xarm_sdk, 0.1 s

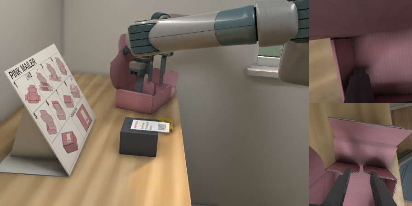R 661 -195 81, 1 0 -100, -100 -6 -1, 43. L 642 7 30, 0 11 -99, 6 -99 -11, 0. Base. Camera 38 1199 475, 38 -87 -31, -90 -43 8
right.set_servo_cartesian([660.5, -194.9, 81.1, -179.2, 0.0, -86.3])
right.set_gripper_position(286)
left.set_servo_cartesian([642.5, 7.3, 30.1, -173.7, -0.1, 3.5])
left.set_gripper_position(0)
base.move(0.0, 0.0, 0.0)

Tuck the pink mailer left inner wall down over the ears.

right.set_servo_cartesian([658.7, -195.9, 64.3, -179.9, 0.0, -86.3])
right.set_gripper_position(302)
left.set_servo_cartesian([643.7, 6.6, 29.2, -174.0, 0.0, 3.6])
base.move(0.0, -0.2, 0.0)
